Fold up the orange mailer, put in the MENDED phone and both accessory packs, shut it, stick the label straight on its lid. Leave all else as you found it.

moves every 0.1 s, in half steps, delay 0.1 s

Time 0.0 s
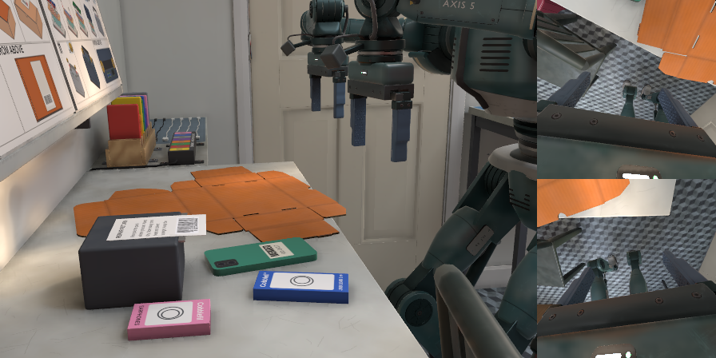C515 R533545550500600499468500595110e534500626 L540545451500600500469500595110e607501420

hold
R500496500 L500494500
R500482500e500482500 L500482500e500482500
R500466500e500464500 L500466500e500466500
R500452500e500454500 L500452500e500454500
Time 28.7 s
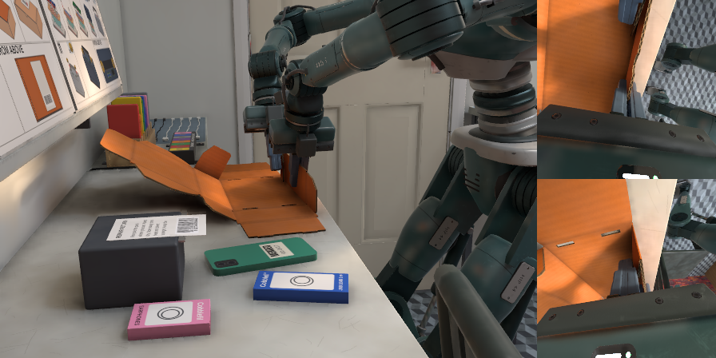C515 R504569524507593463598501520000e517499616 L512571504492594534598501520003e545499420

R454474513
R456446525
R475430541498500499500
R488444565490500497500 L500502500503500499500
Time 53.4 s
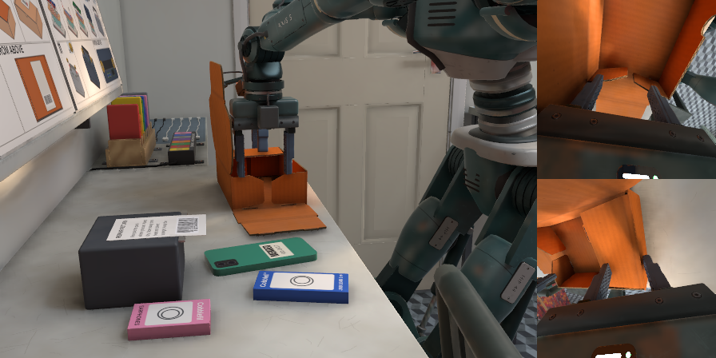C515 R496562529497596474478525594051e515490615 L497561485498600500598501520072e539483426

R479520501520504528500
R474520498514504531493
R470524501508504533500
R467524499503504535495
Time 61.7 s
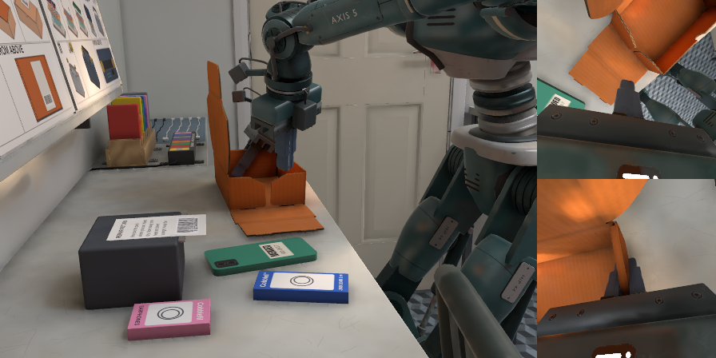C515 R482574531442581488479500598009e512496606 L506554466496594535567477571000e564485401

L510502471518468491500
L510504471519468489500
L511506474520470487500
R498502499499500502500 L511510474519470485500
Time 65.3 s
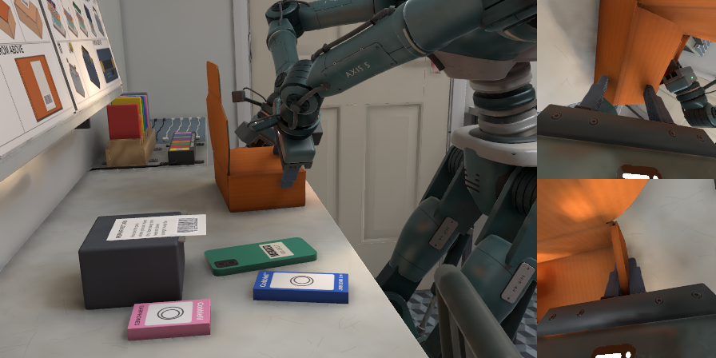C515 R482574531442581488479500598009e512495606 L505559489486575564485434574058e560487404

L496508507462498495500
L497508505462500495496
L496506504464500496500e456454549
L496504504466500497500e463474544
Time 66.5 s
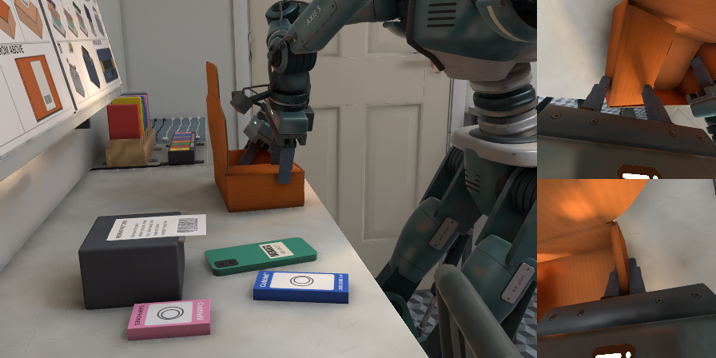C515 R481574531442581488480500598009e512495606 L504562489488596526482472594052e545472419

L477518493467496513495e471506541
L474520489471496519500e476508535
L472522489476496526493e480510531
L472522489481496529500e484516523
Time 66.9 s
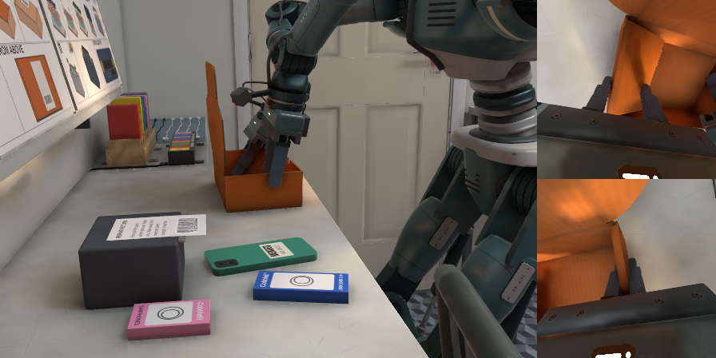C515 R481574531442581489481500598009e512495605 L499565488477597502481493598044e539472428

L470524489483496530495e487530513
L468524489487498531493
L470524489490498533495e494542504
L470526489493500532495e497546496
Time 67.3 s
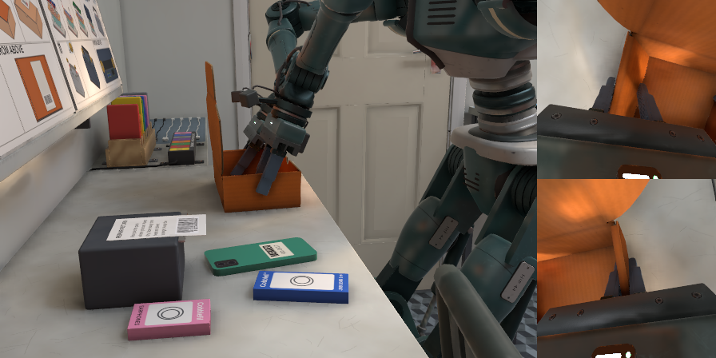C515 R481574531442581489481500598009e512495605 L494569485457590491480500598035e537476431

L472524489495500529489e501550494
L481524484496498518500e502540492
Re501506503 L492524480497498510490e507538486
L495518479496498503490e507526490
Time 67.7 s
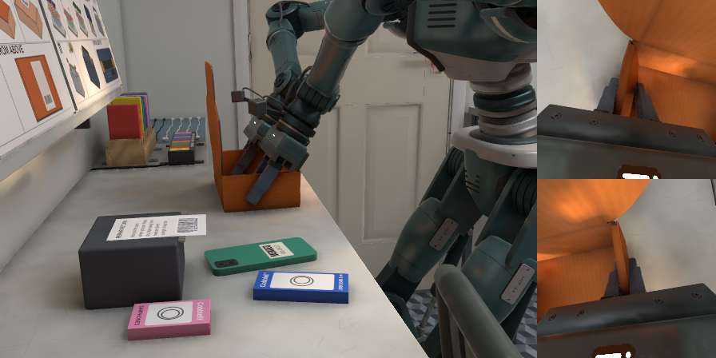C515 R481574532442581489481500598009e512496605 L490572484442581490481499598028e537484430

L494516481496496500490e503512495
L495514484496496500490
L495514487494496499490
L495514487
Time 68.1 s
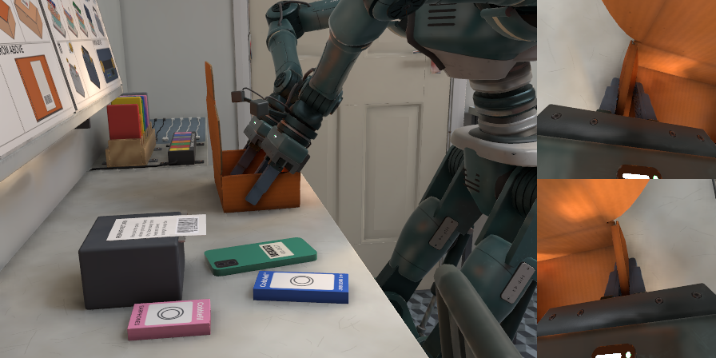C515 R481574531442581489481500598009e512496605 L490572483441580491481497598024e538486427

hold
hold
L495532487
L495544487
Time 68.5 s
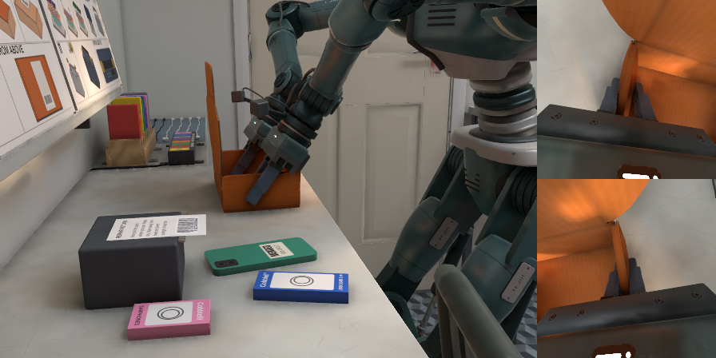C515 R481574531442581489481500598009e512496605 L490572483441580491481498598024e538486427

L496542485
L498530486
L497518487497496496490
L497512487497496496490
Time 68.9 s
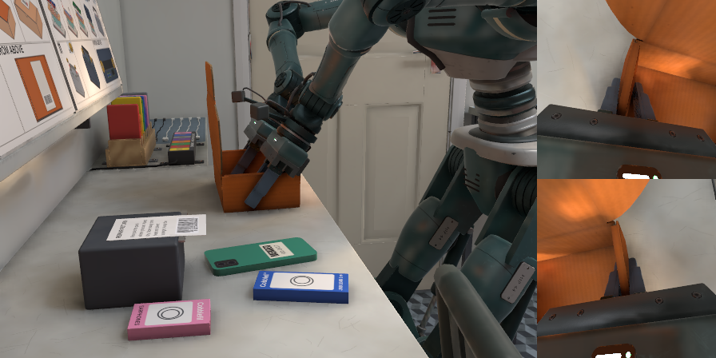C515 R481574531442581489481500598009e512496605 L489573483440580490481498598022e538488428

L497510487497496496490
L498510490495498497490
L497510492495498497490
L497512492495498497491
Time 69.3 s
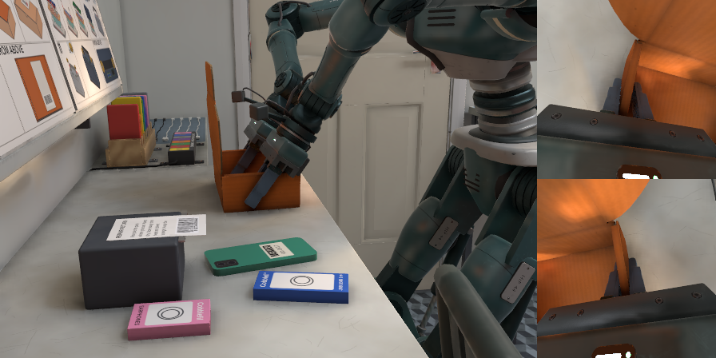C515 R481574531442581489481500598009e512496605 L489573482441580490480498598017e538488427

R502500496 L496520494496498498491
L496530494496498498492
L498538495496498498493e493520514
L498548495496498498493e490522520
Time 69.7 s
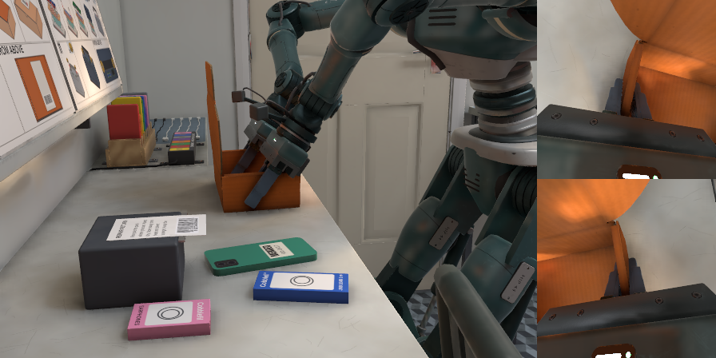C515 R481574531442581489482500598009e512496605 L489573482441580490480498598015e539488427

L498548495496498498493e494524513
L498546495496498498505
L498546495
hold
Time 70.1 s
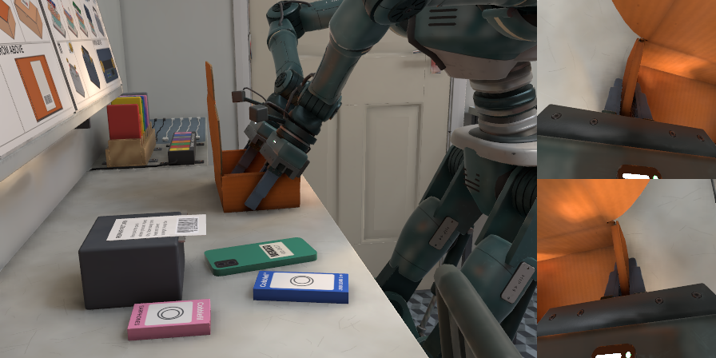C515 R482574531442581489482500598009e512496605 L490574482441580490481498598015e538488428

hold
L496532494
L496524494
L496514496
L496506496496496503490
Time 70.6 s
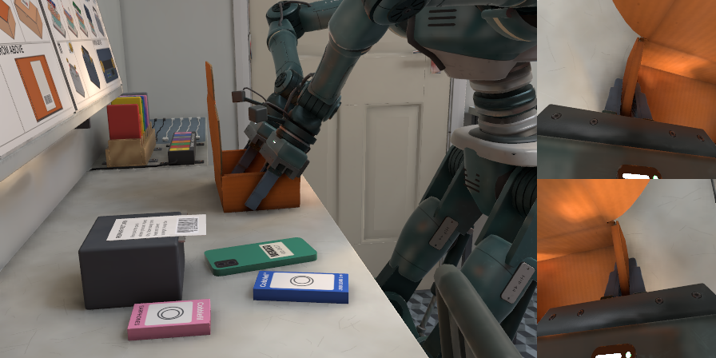C515 R482574531442581489482500598009e512496605 L490574482442581490481499598015e538488428

L496504496
hold
L496504496496498503500
L496506496
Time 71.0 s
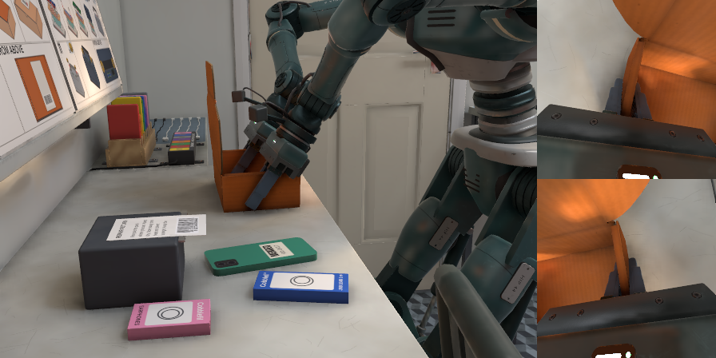C515 R481574531442580489481500598009e512496605 L490574482442581489480499598014e538488427

L495512497
L495518497
L496526496
L496532496
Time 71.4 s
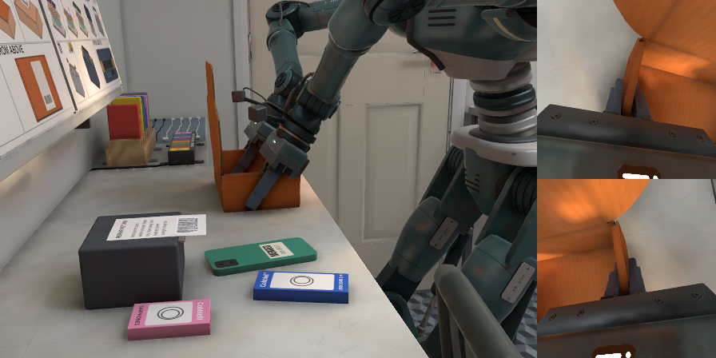C515 R481574531442581489482500598009e512496605 L490574482443581490480499598013e538488428

L496538496
L496544496
L496546496
R501500494499494502500 L496546496496498504507
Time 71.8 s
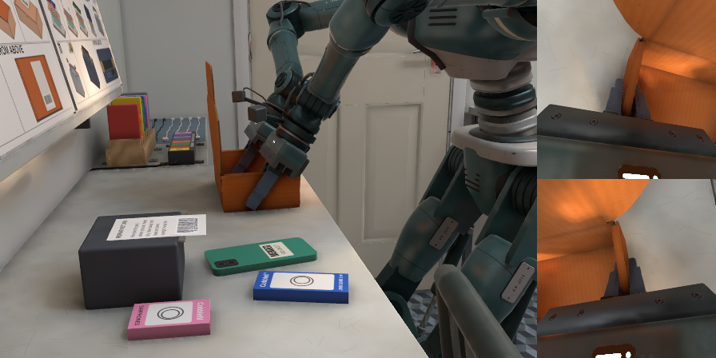C515 R482574531442581489482500598009e512496605 L490574482443581490481499598013e538488427

hold
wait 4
L496540496
L496536496
hold
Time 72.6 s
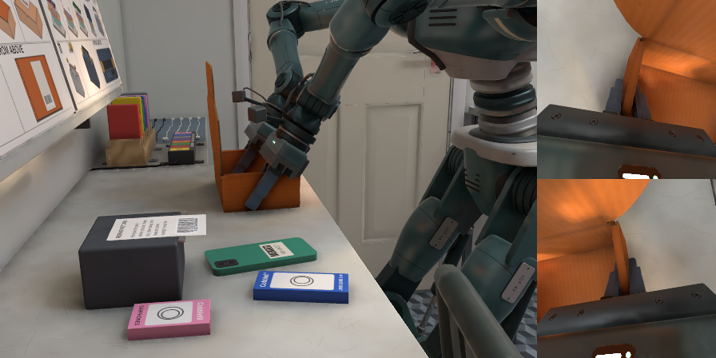C515 R482574531442581490482500598009e512496605 L490574482443581490481499598014e538488427

Le493520514
hold
hold
hold
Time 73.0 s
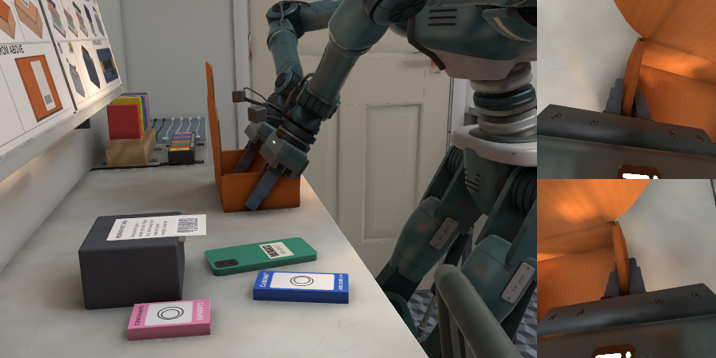C515 R482574531442581490482500598009e512496605 L490574482443581490481499598014e538488428

L489526495496500504500
L486516493496502504500
L479506492496504504500
L476498490497506505490
R503500495 L483496489
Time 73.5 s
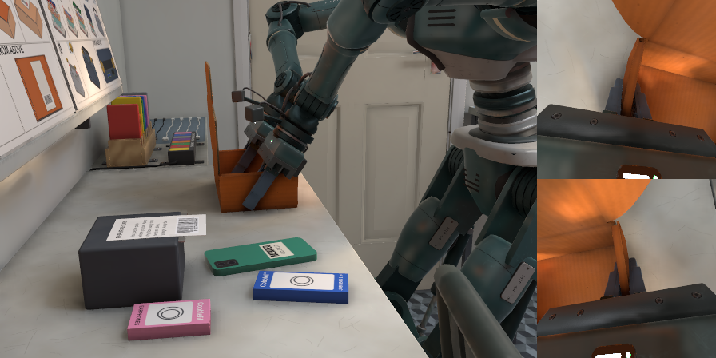C515 R481574531442581490483499598010e512496605 L488574482442581491484499599014e538487427

L491498487
L494500486496498503495
L494502486496498503495
L494502486498496504495
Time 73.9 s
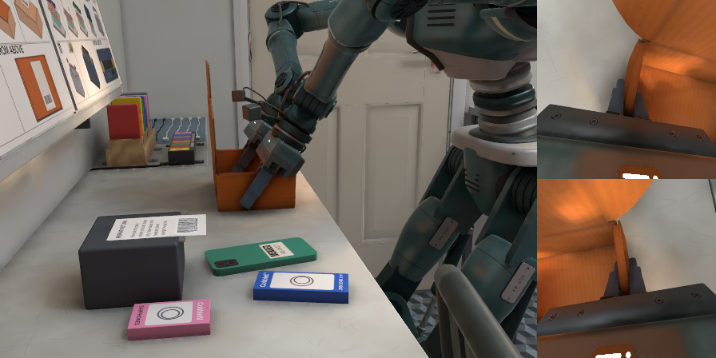C515 R481573531441580490482499598010e512496604 L488573481442581492485499599009e539486426

L495502488498496504495
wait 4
L495512491
L496524494
L498536495e502540501
